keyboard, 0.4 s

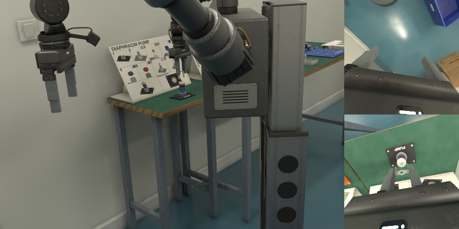R 15 435 1883, 0 100 0, -70 0 -71, 33. L -267 248 874, 0 100 0, -6 0 -100, 110. Base. Camera 563, -2 33 94, 100 7 0

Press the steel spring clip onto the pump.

R> f10 x32
